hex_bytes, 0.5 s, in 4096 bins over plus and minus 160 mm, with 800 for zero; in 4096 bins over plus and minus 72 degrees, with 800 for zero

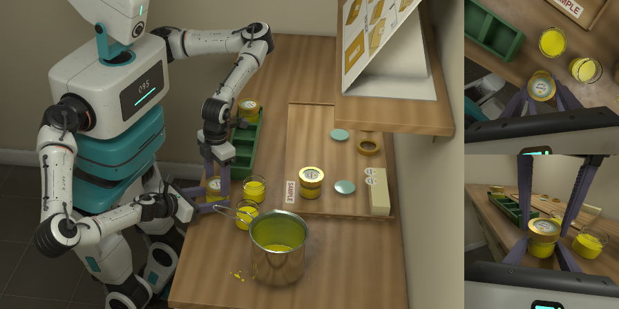R -55 1268 1426, 76 34 56, 60 0 -80, 65. L -56 1220 1426, 0 100 0, 55 0 -83, 70. Base. Camera 1290, -1 61 79, 100 1 0

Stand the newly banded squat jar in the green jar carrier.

8008008008008008009368007FF8058008008CA86C800800800
